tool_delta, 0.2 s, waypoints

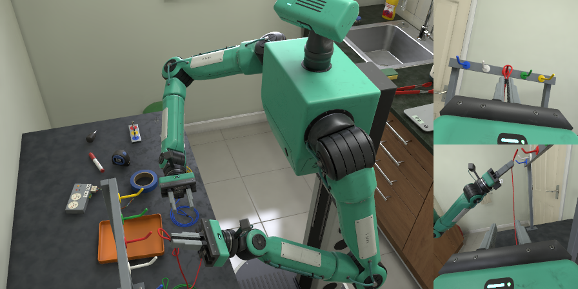R -107 997 874, 23 1 -97, -97 0 -23, 41. L -102 840 634, -88 -41 -24, -26 -1 97, 7. Base. Camera 1309, 0 65 76, 100 1 0

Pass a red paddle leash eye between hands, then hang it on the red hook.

R500500500 L508501516500500500493 B500500500
